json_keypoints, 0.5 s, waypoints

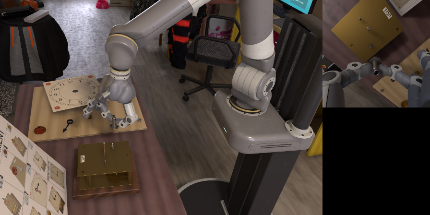R 542 47 1000, 10 2 -99, 75 -66 7, 5, tips 0 -17 158, 30 95 176, 0 12 160, -30 96 176. Base. Camera 568 834 1640, -18 -79 -59, -98 17 7
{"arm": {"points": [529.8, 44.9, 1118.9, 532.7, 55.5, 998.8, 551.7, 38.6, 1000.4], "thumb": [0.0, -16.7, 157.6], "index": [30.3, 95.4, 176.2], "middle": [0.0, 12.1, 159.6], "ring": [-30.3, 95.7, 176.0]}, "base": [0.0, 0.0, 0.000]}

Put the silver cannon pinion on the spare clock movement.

{"arm": {"points": [570.6, 106.4, 1131.5, 573.7, 116.2, 1011.5, 590.9, 106.0, 1012.8], "thumb": [0.0, -11.9, 155.4], "index": [30.3, 95.3, 176.2], "middle": [0.0, 3.2, 154.7], "ring": [-30.3, 95.6, 176.1]}, "base": [-0.1, 0.0, 0.000]}
